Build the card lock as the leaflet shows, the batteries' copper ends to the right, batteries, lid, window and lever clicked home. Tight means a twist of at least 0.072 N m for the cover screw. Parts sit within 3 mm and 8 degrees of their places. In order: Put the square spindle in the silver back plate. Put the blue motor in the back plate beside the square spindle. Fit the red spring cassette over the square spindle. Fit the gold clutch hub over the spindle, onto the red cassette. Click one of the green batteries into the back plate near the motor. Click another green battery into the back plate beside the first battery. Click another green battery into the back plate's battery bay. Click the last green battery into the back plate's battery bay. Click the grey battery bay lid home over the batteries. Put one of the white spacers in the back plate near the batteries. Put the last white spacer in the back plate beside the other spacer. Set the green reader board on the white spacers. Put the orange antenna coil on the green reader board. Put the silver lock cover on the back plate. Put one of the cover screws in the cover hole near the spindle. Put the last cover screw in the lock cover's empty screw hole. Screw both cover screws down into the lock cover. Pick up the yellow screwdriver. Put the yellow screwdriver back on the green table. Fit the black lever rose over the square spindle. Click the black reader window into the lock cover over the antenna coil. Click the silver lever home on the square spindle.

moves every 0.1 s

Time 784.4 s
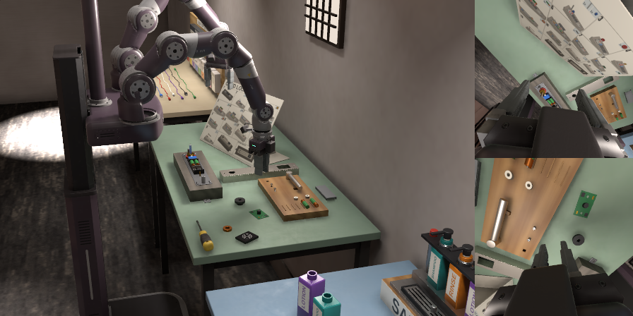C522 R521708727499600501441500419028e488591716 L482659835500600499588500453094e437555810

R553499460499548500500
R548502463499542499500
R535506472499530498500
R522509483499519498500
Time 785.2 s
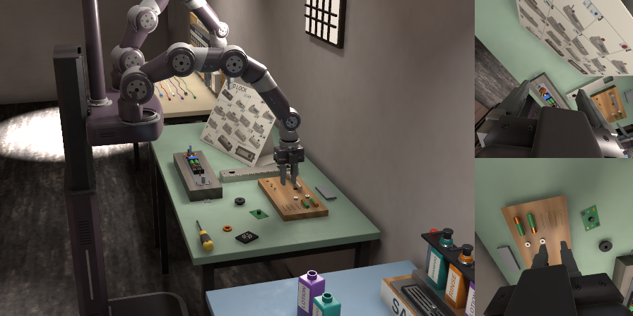C522 R543711710500600500403500475028e496603704 L482659835500600499588500453094e437555809

hold
hold
hold
R500500501
hold
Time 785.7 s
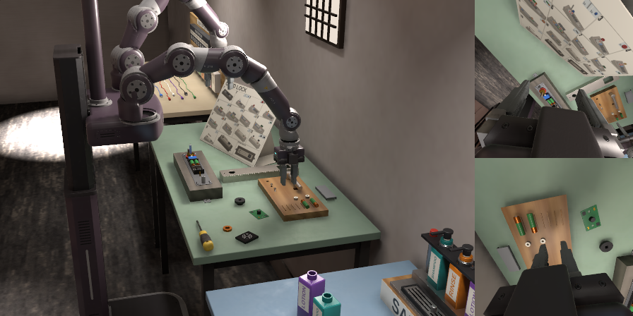C522 R543711711500600500403500474028e496603704 L482659835500600500588500453094e437555809

R499499500
hold
hold
B503497500
B512488500
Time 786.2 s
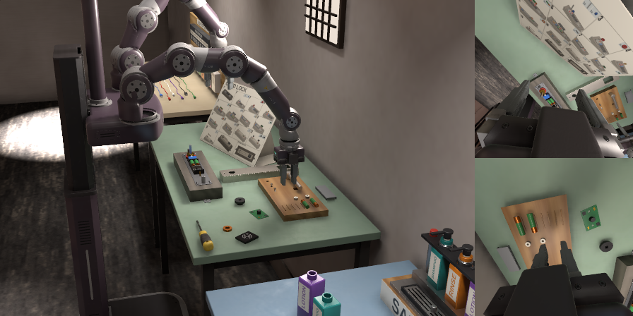C522 R543711711500600500403500474028e497603704 L482659835500600499588500453094e437555809

B522477499
B528471499
B527472499
B519481500
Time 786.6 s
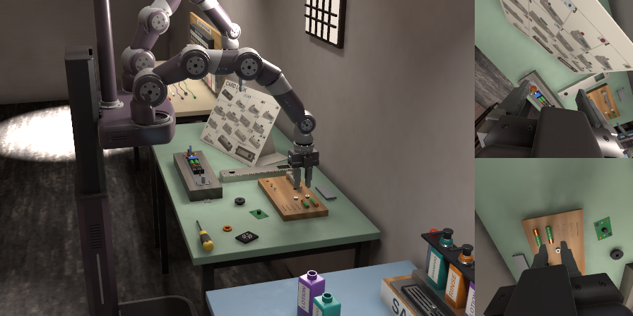C522 R557712702500600500403500475028e509603696 L496659826500600500588500452094e450555801

hold
hold
hold
hold
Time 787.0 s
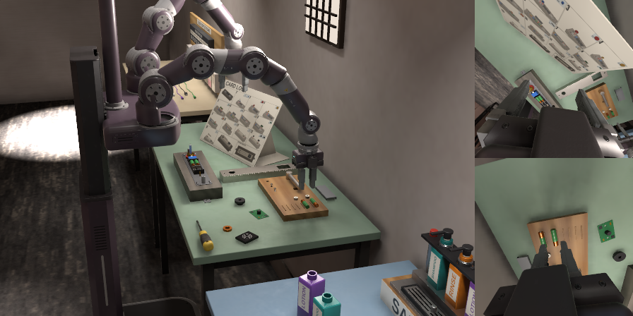C522 R557710702501600500403501475028e511602695 L496659827501600499588499453094e451554800

hold
hold
hold
hold
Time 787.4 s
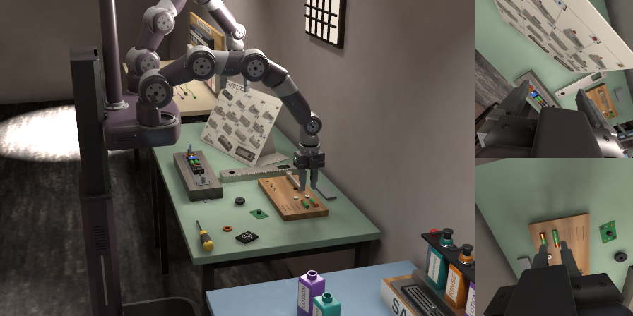C522 R559711701500600500403500475028e511603695 L498659826500600500588500453094e452555800

hold
hold
R498507503
R497516505
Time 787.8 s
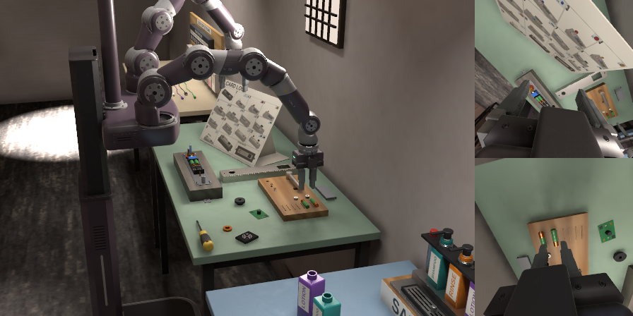C522 R558711702500600500403500475028e511604696 L497659826500600499588500453094e452555800

R496522505
R496523504
R497523502
R498522500
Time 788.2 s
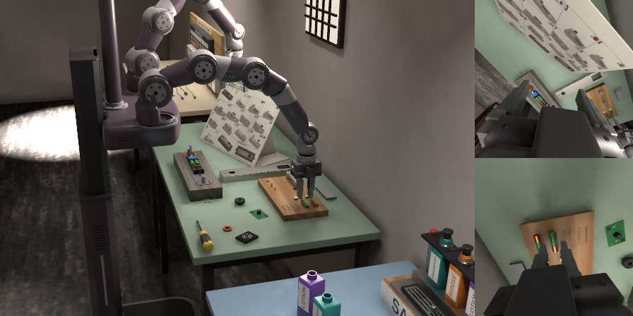C522 R557721704500600500403500475028e512612697 L497659826500600500588500453094e452555800

R499517499
R499511499
hold
R499501500
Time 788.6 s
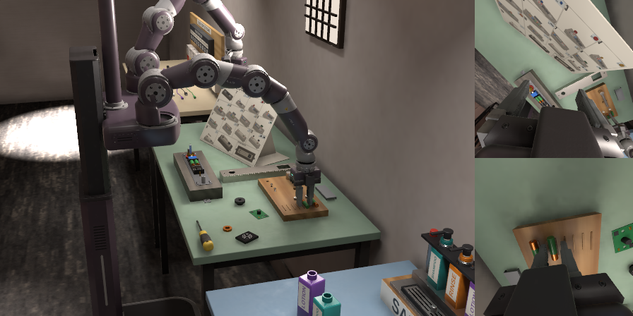C522 R557727704500600500403500475028e513617697 L497659826500600500588500453094e452555800

hold
hold
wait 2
R499499500500500500473
hold
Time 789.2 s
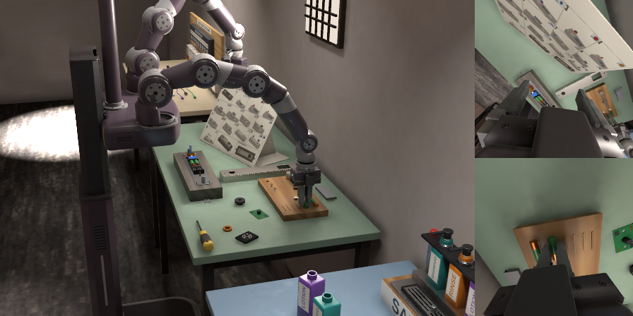C522 R557727704500600500403500475014e513617697 L497659826500600499588500453094e452555800

hold
hold
R497493501500498500500
R494483503500494500500
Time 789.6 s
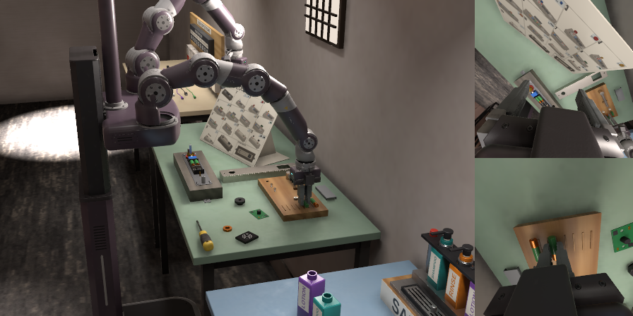C522 R557727704500600500404500474014e513616697 L497659826500600499588500453094e452555800

R482478511500484500500
R465479523500472500500
R451484532499460501500
R444489537499452501500
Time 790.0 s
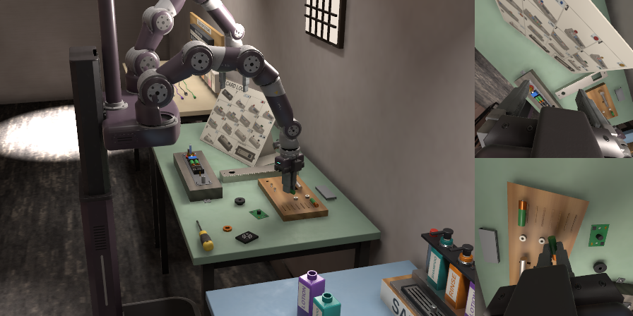C522 R541718714501600499426500433014e508602703 L497659826500600500588500453094e452555800

R443492538500447501500
R445493536500445501500
R447494534500445501500
R448495533500445501500
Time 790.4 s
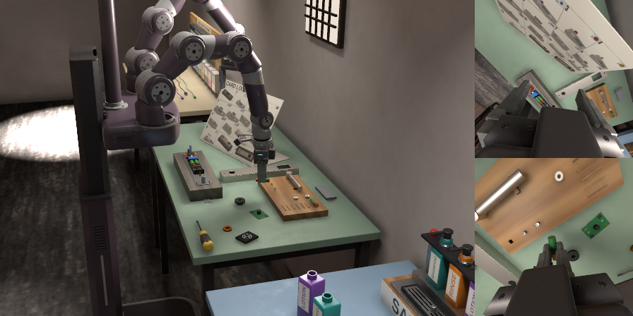C522 R518716729501600500496500400014e498594716 L497659826500600499588500453094e452555800

R448494533500444501500
R448494534500444501500
R448494534500444501500
R448495534500445501500
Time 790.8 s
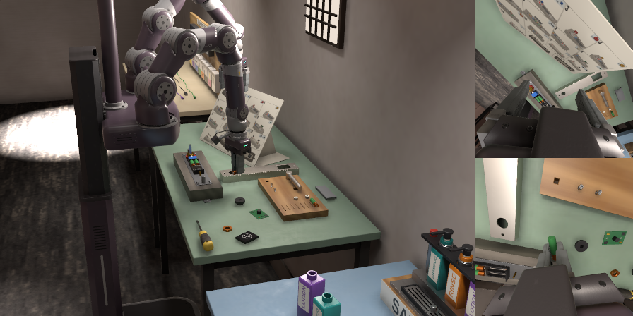C522 R497713743501600500570499429014e486589729 L497659826500600499588500453094e452555800

R446495535500445501500
R443494537500445500500
R443495537500449500500
R445498535500455501500
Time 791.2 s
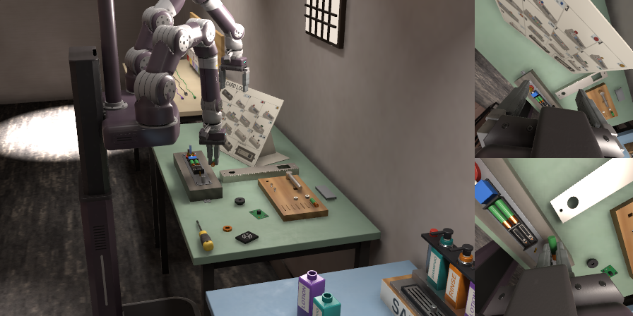C522 R474712758501600499600499496014e468587742 L497659826500600499588500453094e452555800

R455503528500465501500
R471509518501477501500
R485510509501488501500
R494505503
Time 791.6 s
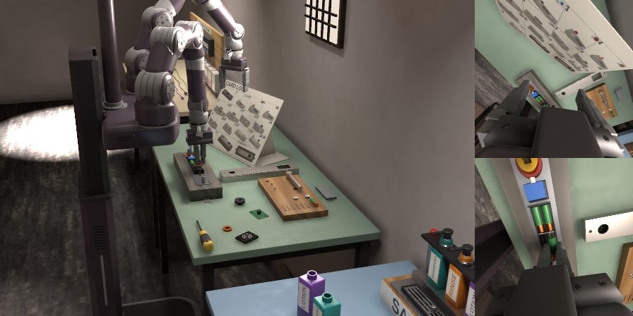C522 R464715765500600499597500526014e458590748 L497659826500600499588500453094e452555800

hold
hold
hold
hold
hold
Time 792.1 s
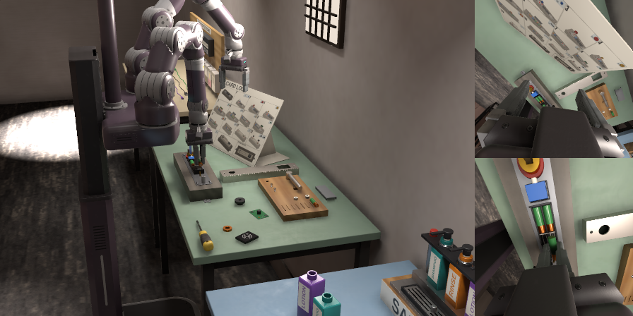C522 R463715765500600500597500525014e458590749 L497659826500600499588500453094e452555800

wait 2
R500500498
R500502497
R499504497
R499504498
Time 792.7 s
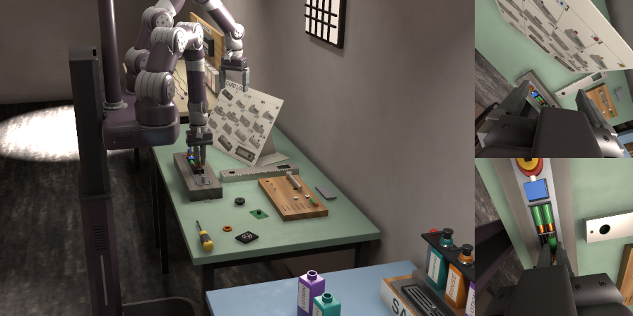C522 R464716764500600500597500525014e458591749 L497659826500600499588500453094e452555800

R499503498
R500503498
R500503499
R499503499
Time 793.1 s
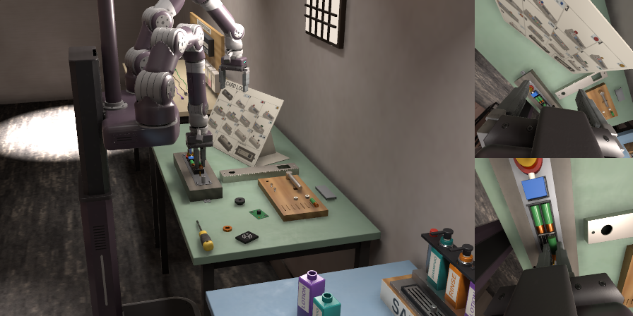C522 R464718764500600500597500525014e459593749 L497659826500600499588500453094e452555800

R499503499
R499504499
R499503499
hold
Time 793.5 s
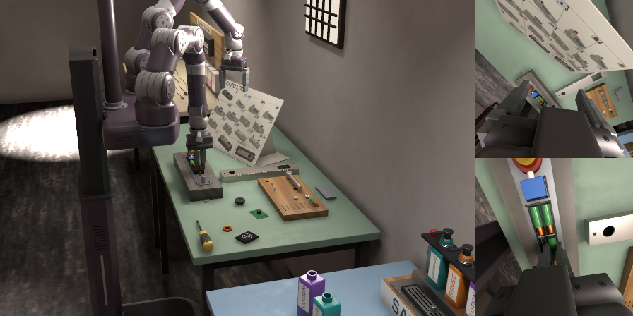C522 R464719764500600500597500525014e459594750 L497659826500600499588500453094e452555800

hold
hold
R500500499500500500510
R500500499500500500506
hold
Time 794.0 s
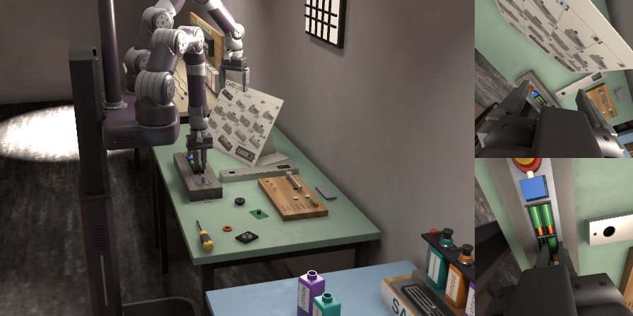C522 R464720764500600500597500525020e459594750 L497659826500600499588500453094e452555800

hold
R499496499
R499490499
R501488499
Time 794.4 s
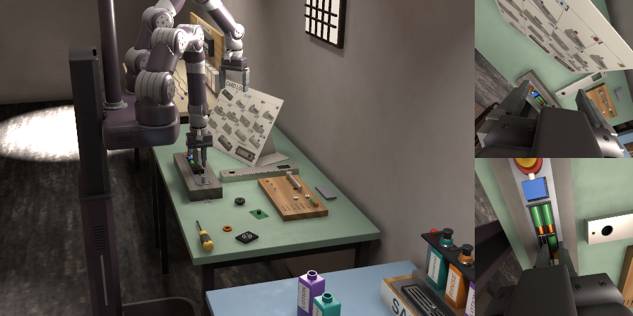C522 R464717764500600500597500525020e459593749 L497659826500600499588500453094e452555800

R506492500
R508497501
R508501501
R506503501
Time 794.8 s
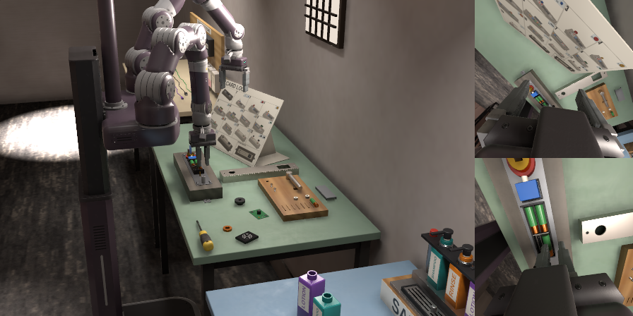C522 R467716765500600500597500525020e461592749 L497659826500600499588500453094e452555800

R502504500
R499504499
R499505499
R499506499
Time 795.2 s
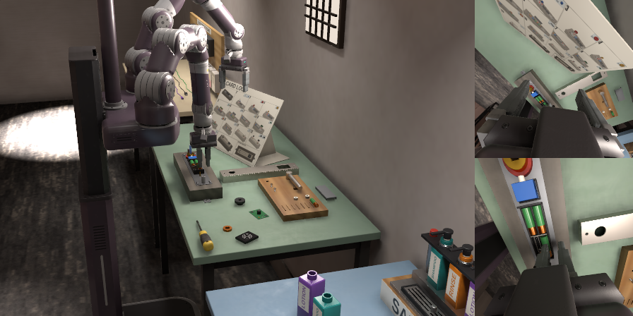C522 R467718765500600500597500525020e461593749 L497659826500600499588500453094e452555800

R499507499
R499506499
hold
hold
R501494497
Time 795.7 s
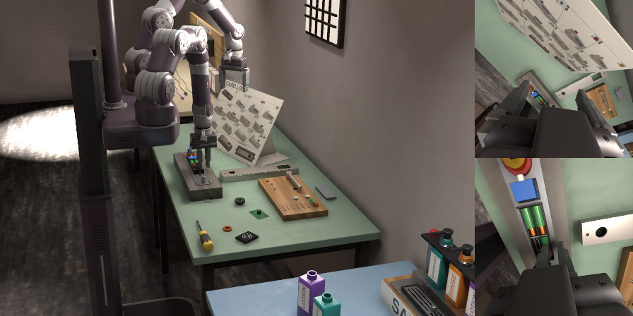C522 R467719765500600499597501526020e461594749 L497659826500600499588500453094e452555800

R506484494
R523482486
R540487474500500500508
R551493467
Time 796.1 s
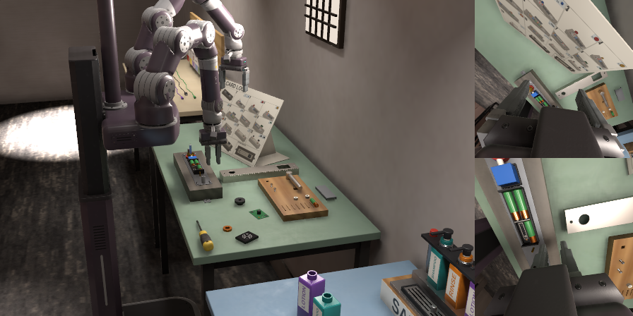C522 R479713758499600500597501526028e468589744 L497659826500600499588500453094e452555800

R556496465500500499500
R558498465
R557499464
R556500463
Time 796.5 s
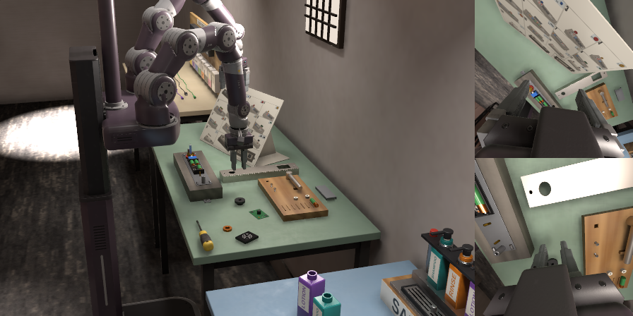C522 R503712744499600501597501526028e485589731 L497659826500600499588500453094e452555800

R557499464
R558499464
R558499464
R557500464
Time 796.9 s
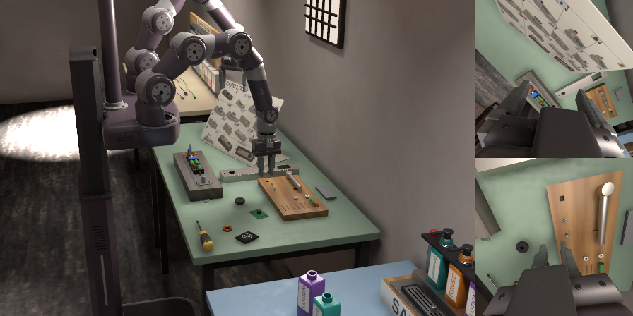C522 R528712730499600501597501526028e498592717 L497659826500600499588500453094e452555800

R557500464
R557499464
R556500465499500499500
R553503467
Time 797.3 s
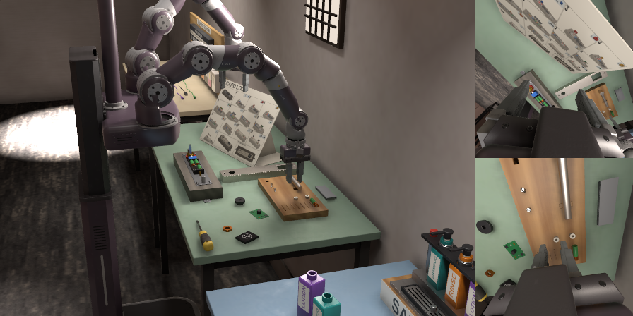C522 R549712717499600501597501526028e508600705 L497659826500600499588500453094e452555800

R547506470
R533510478
R520512487
R509508494
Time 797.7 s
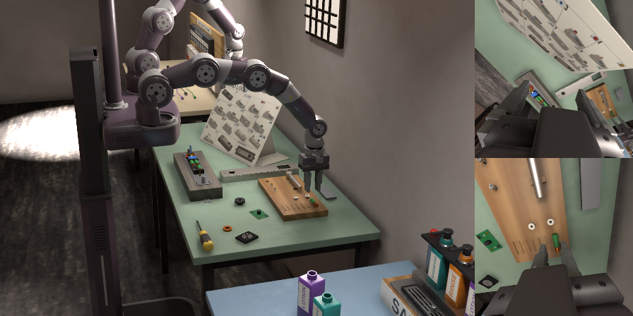C522 R564716708499600500597501526028e513613699 L497659826500600500588500453094e452555800

hold
hold
hold
hold
hold
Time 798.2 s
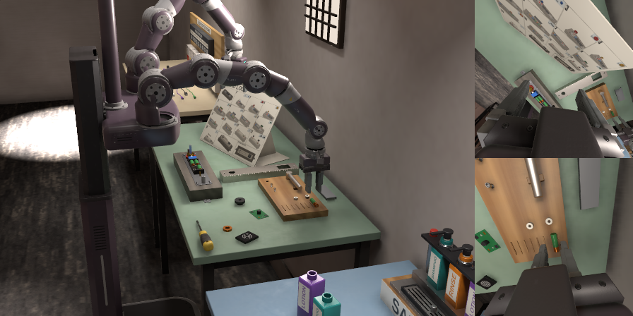C522 R565717708500600500597500526028e513614699 L497659826500600499588500453094e452555800

R501506496
R502513493
R501519493
R500520496
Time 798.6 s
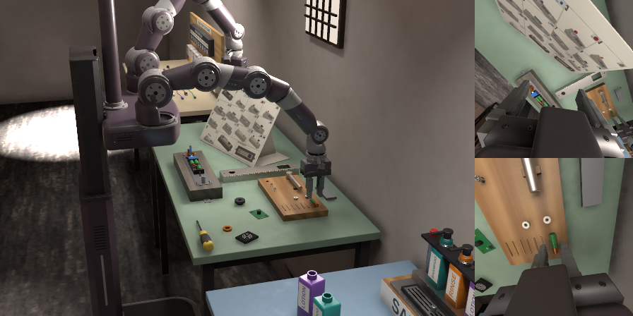C522 R566721706500600500597500526028e514619698 L497659826500600499588500453094e452555800

R499516498
R499510499
R499504500
hold
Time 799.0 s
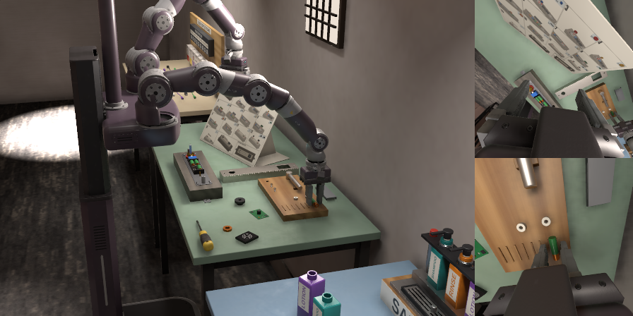C522 R566727705500600500597500526028e514624697 L497659826500600499588500453094e452555800

hold
hold
hold
R499499499500501500473
hold
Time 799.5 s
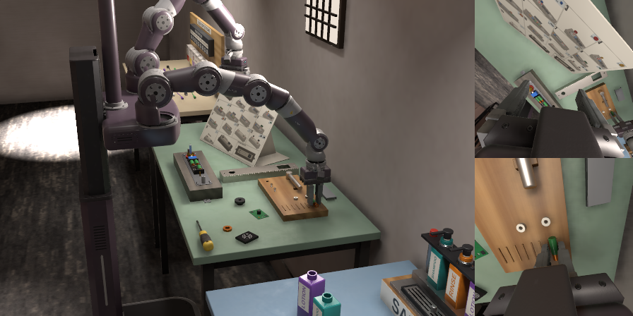C522 R566727706500600500597500525019e514624698 L497659826500600499588500453094e452555800

hold
R499499500
R499498500
R496489502
R490480506
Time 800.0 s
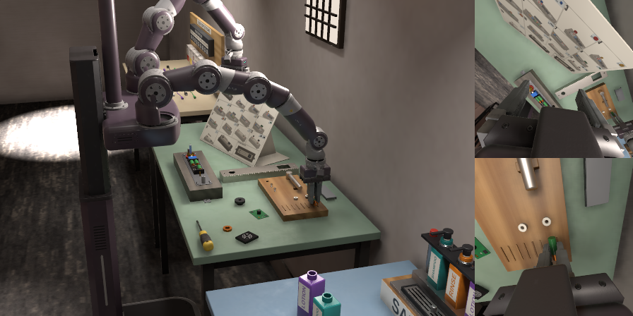C522 R565726706500600500597500525014e514622698 L497659826500600500588500453094e452555800

R473478516
R457481526
R446485532
R442489535
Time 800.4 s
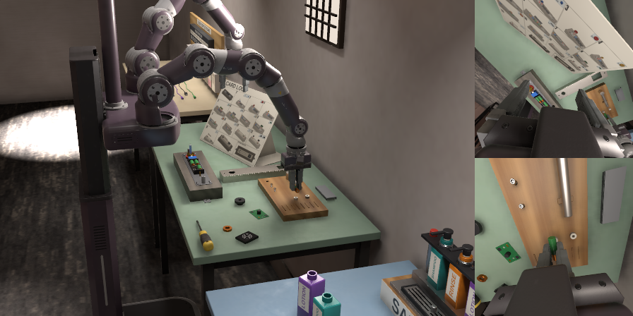C522 R547718717501600500597499525014e509605705 L497659826500600499588500453094e452555800

R440492535500499501500
R440493535
R440493535
R440493535
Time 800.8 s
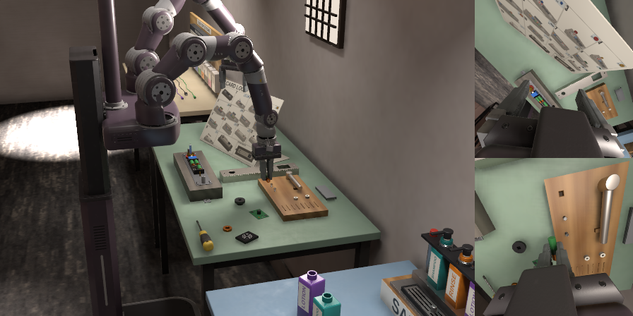C522 R525715730501600499597499525014e499594717 L497659826500600499588500453094e452555800

R440494535501500501500
R441494535
R440493535
R440493535
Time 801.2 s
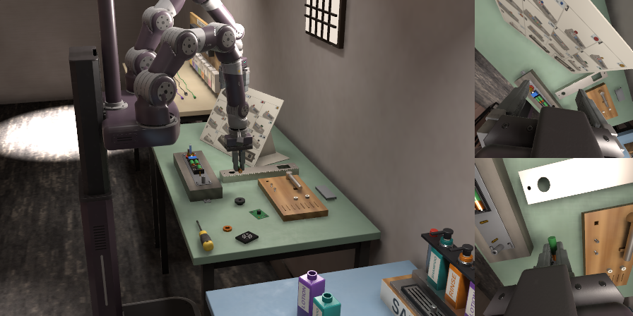C522 R497712746501600499597499525014e485589730 L497659826500600499588500453094e452555800

R440493536
R441494535
R443494533
R448494530
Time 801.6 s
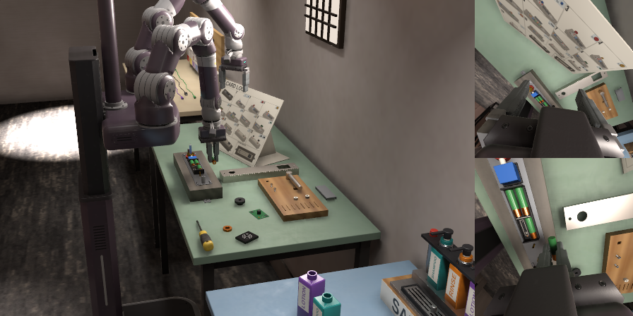C522 R476710759501600499597499525014e467586742 L497659826500600499588500453094e452555800

R460495522
R473497515
R486498508
hold
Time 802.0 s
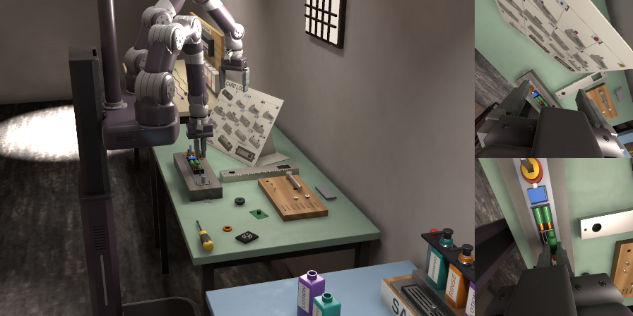C522 R464709766501600499597499525014e457585746 L497659826500600499588500453094e452555800

hold
R499500499
hold
B493499500
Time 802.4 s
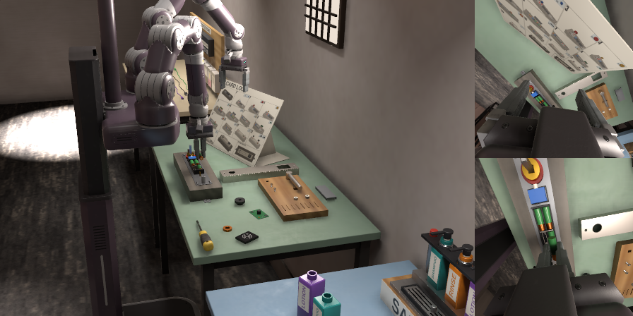C522 R464709766500600500597500525014e457585746 L497659826500600499588500453094e452555800

B485498499
B482497499
hold
hold
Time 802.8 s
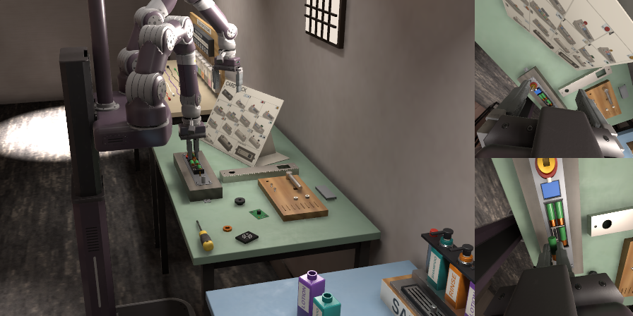C522 R458708763501600500597499525014e452585744 L490658823501600500588499452094e447555798

R504501501500500501500
hold
hold
hold
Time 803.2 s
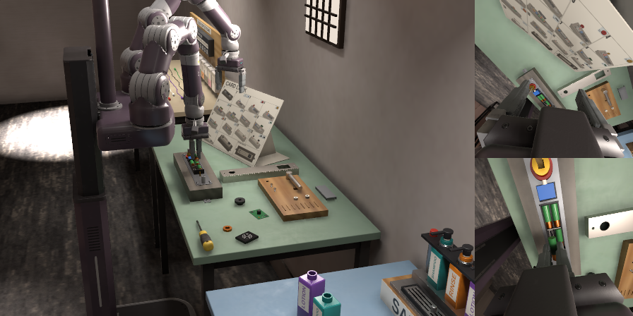C522 R460709764500600499597500525014e452585744 L493660824500600499588500452094e448555798

R497498497
hold
hold
hold
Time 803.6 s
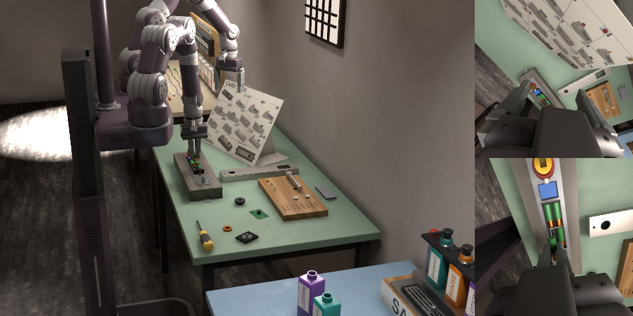C522 R459709763500600500597500525014e452585744 L492659824500600499588500452094e447555798

R500502499
R499505498
R499506498
R499506499
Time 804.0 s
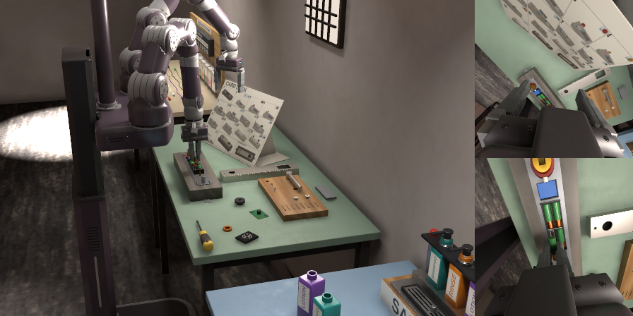C522 R459711763500600499597500525014e453587744 L492659824500600499588500452094e447555798

R499506500
R500507500
R500507499
R499506498
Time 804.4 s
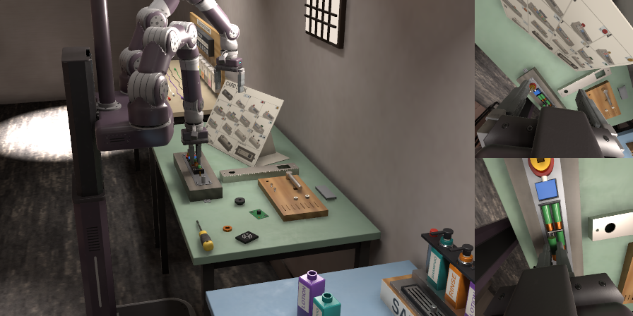C522 R459714764500600499597500525014e453590746 L492659824500600499588500452094e447555798

R499503498
hold
hold
R499500500
R499503500
